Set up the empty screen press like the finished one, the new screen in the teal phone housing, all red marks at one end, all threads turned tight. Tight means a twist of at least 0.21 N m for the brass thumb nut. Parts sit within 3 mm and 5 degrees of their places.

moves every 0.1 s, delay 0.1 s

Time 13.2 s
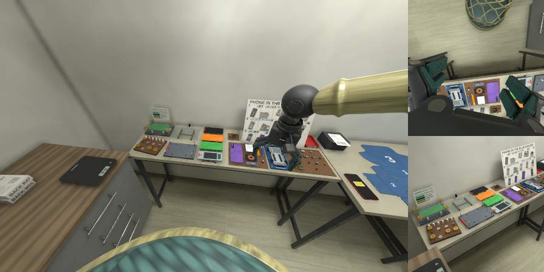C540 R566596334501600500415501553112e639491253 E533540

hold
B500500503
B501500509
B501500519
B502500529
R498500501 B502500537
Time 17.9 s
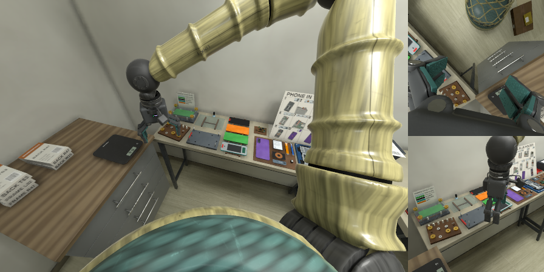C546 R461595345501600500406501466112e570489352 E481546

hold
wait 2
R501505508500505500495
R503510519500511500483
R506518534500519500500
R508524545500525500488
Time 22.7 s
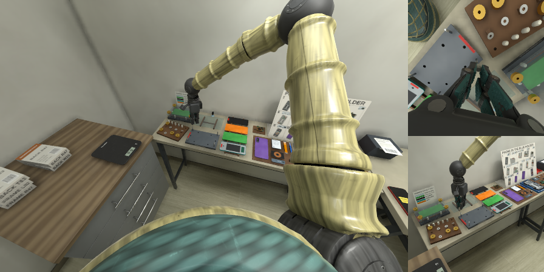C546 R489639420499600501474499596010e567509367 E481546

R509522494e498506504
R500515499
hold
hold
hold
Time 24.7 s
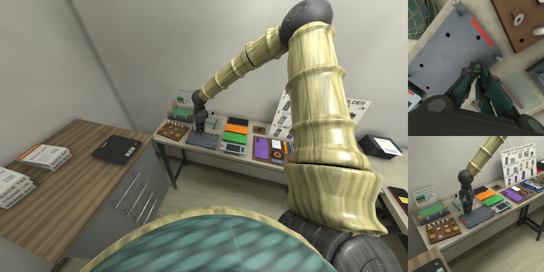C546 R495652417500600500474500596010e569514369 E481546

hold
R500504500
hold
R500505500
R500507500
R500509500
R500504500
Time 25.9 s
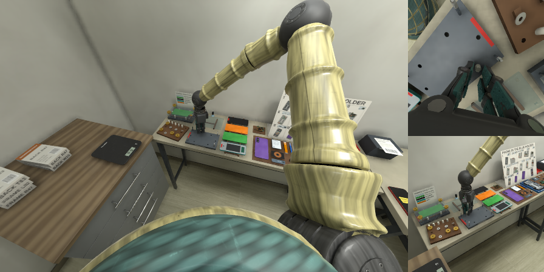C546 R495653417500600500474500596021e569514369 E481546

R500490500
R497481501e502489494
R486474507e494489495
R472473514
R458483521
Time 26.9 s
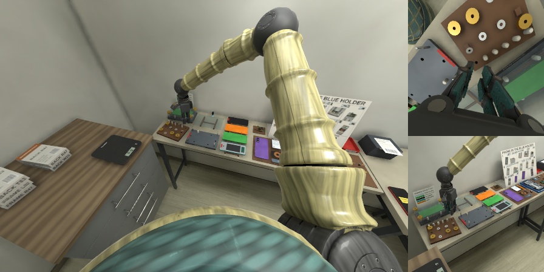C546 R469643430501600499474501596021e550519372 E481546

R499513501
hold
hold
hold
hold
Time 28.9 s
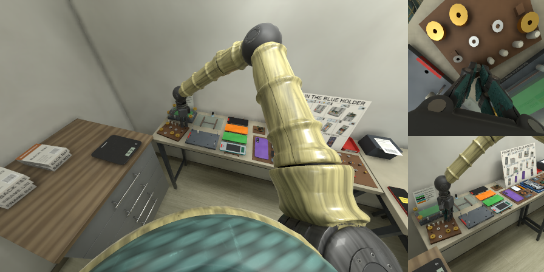C546 R466654431499600500474500596011e546527376 E481546

hold
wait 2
R500492500
R500482500
R502468499e506480492
R508460496500497499500
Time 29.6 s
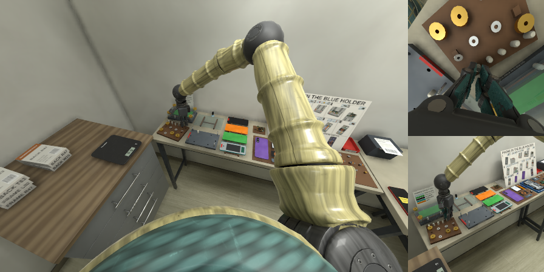C546 R467650431499600500474500596010e547525375 E481546

R527467489500489499500
R546483482500481500500
R558494478499477500500e559488489
R560499477499476500500e558492488
R559500476500476499500
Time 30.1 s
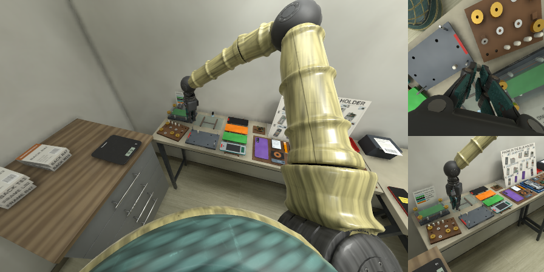C546 R484637425499600501451499587010e566514369 E481546

R558501476500476499500
R555507478499478499500
R547515482499481499500
R529522489499488499500
R509522496
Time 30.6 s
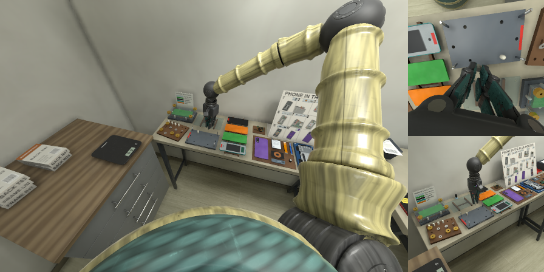C546 R513641413499600500420499560010e596514362 E481546

R500514499
hold
hold
hold
R499500500
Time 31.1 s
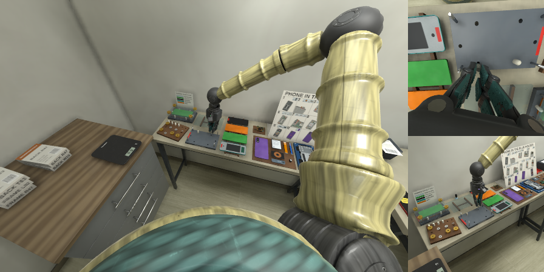C546 R516647413500600500418500557010e597518363 E481546

R498500500
R498500500
hold
hold
R499506499e496500502
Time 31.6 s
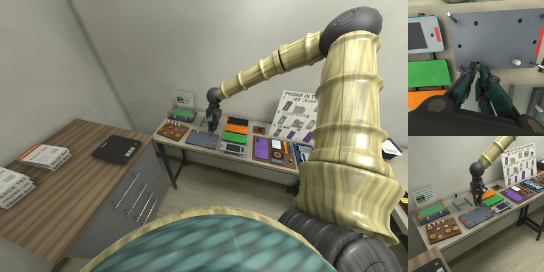C546 R515647413500600500418500557010e597518364 E481546

R499512499e494502504
R499513500
R500510500
R500509499
R499511499
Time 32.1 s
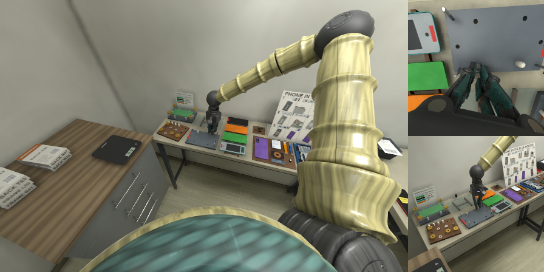C546 R515652413500600500418500557011e595519365 E481546

R499507500
hold
hold
R500508500
R500510500
R499504500
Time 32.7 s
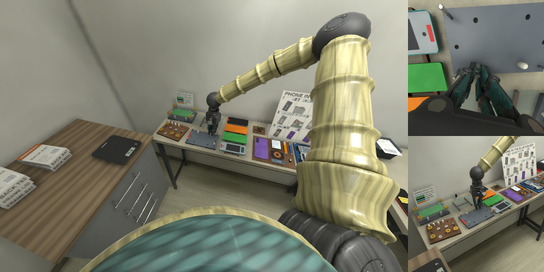C546 R515653413500600499418500557011e595520366 E481546

R499500500501500500510
R499499500501500500509
hold
hold
R500497499
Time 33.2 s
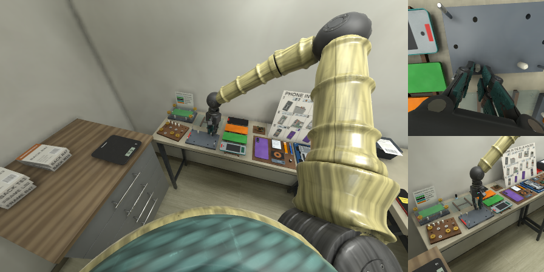C546 R515653413500600500418500557020e595520366 E481546

R500490499
R497481501
R485474506500505500500
R471473511500511500500
R455483517500516500500e458491509
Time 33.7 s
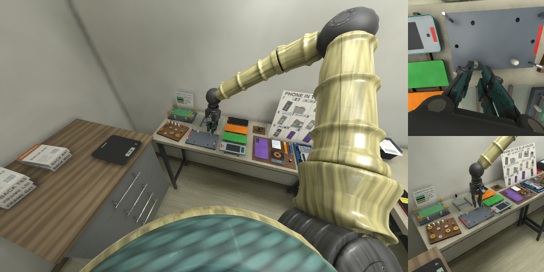C546 R513646414499600500420499560020e594517364 E481546

R446494521500519500500e445498515
R443500522500520500500e441504516
R443501523500520500500e443507514
R444501523500520500500e443510512
R444501522500520500500e445511509
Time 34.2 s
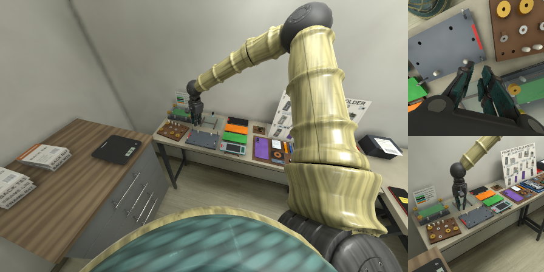C546 R486642424500600500444500583020e568516370 E481546

R446504521501520500500e447514508
R452508519501517501500e453517507
R469514512501511501500
R489518505
R500513501
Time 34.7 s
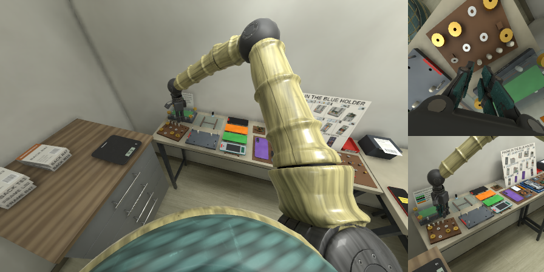C546 R460645434500600499473501596020e542525374 E481546

hold
hold
hold
R500500500500501500500
R500501500
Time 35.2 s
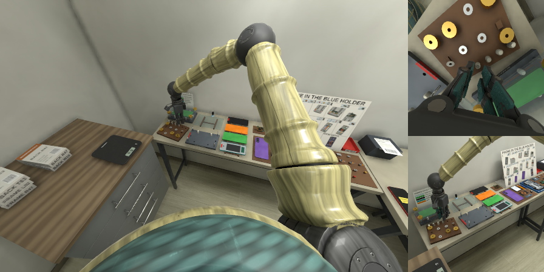C546 R460648434500600500473500596020e541526375 E481546

R500506500
R500511500
R500513500
R500510500
R500505500
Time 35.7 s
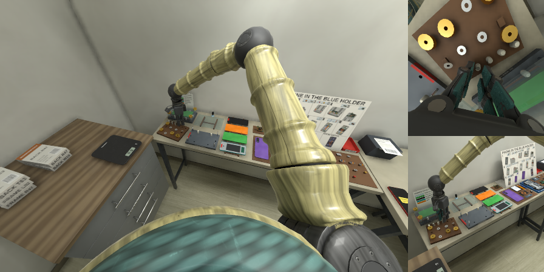C546 R460652434500600500474500597020e540529376 E481546

hold
R499500499
R499500499500500500480
R500500500
hold
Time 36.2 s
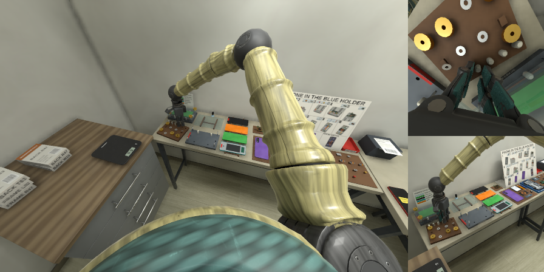C546 R460654434500600500474500597020e540530376 E481546

hold
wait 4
R500499499
hold
hold
hold
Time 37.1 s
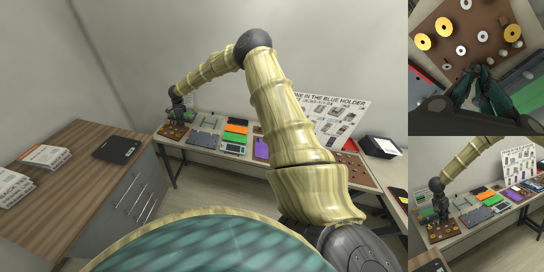C546 R460654434500600500474500597010e540530376 E481546

R500492500
R502484498
R508478489e511479492
R517478477e518471489
R527484464e526468487
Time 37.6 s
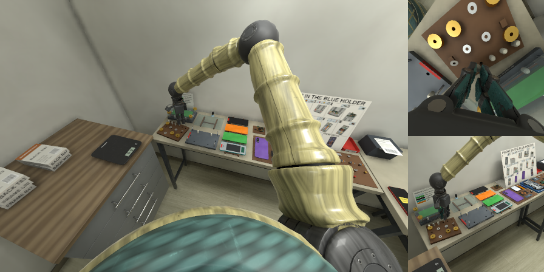C546 R463647431500600500474500597010e543525374 E481546

R533492455e530469486
R537497451e530470484
R537498451e528471483
R535498452e526474483
R532500456e522478485
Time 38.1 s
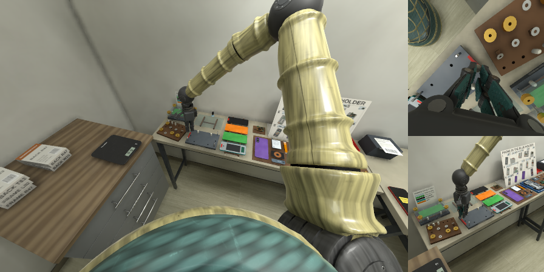C546 R481644407499600501474499597010e558507366 E481546

R523506469
R513511482
R505509493
hold
hold
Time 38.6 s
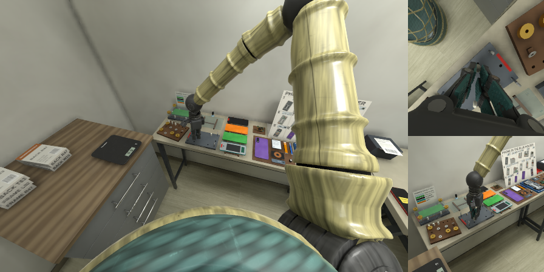C546 R490647396500600500474500597010e564502362 E481546

R500506500500499500500
R500512500
R500513501
R500510501
R500508499
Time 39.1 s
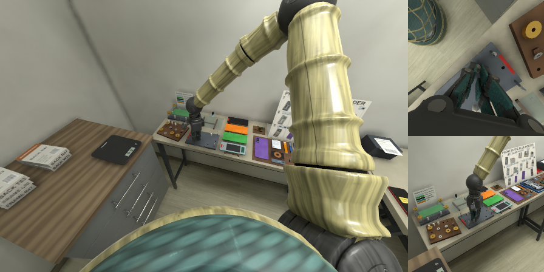C546 R490651396500600500473500596010e563504364 E481546

R500508499
hold
R500504499
hold
hold
R500505499
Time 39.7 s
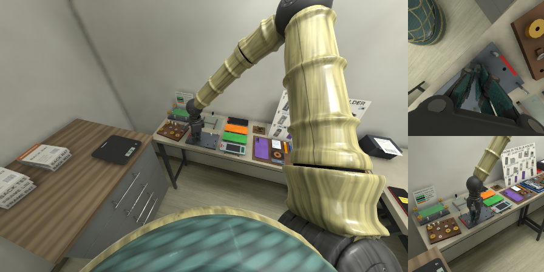C546 R490653396500600500473500596010e561506365 E481546

R500506499
R500503499
R500499499500500500510e497497498
R500498499
hold
